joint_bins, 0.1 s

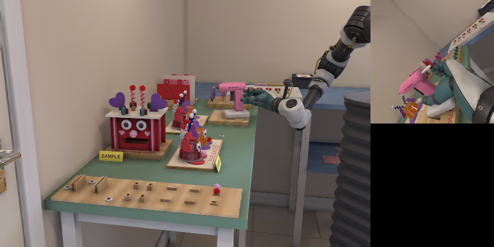R joints -49 47 109 -53 -98 -150, 193 -576 107, 73 -69 -3, -68 -72 13, 76, tips 15 1 124, 21 93 126, 4 91 125, -13 92 121, -28 94 108. Torso joints 360. Base. Camera 1202 713 434, -47 -84 -27, -87 49 0

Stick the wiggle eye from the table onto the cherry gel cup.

128 128 128 128 128 128 186 128 125 128 126 131 127 129 117 114 129 112 114 130 109 122 128 128 128 128
